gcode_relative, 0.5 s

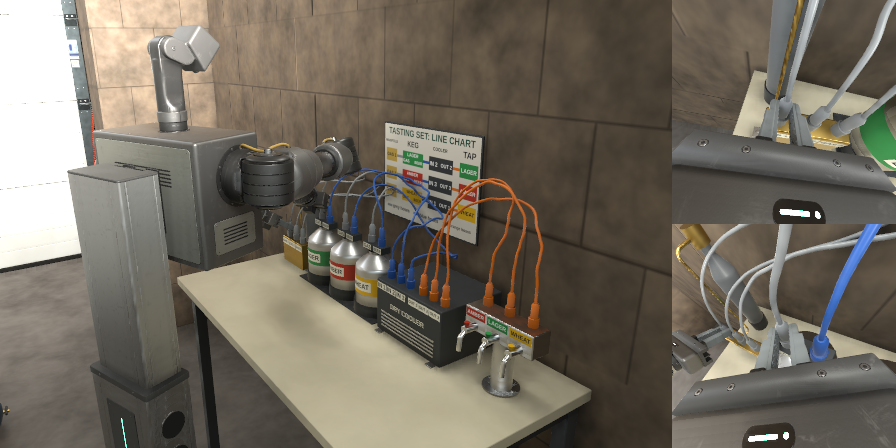R 721 113 261, 82 21 -53, 25 -97 0, 15. L 785 324 140, 79 -31 -53, -37 -93 0, 15. Base. Camera -719 -1007 785, 77 56 -30, 59 -81 -2

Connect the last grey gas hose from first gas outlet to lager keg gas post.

T1 G91 G1 X-5.6 Y-1.7 Z4.2 A-0.1 B0.3 C0.0 S27.2
T2 G91 G1 X-5.3 Y2.2 Z2.9 A0.0 B0.0 C0.0 S27.4
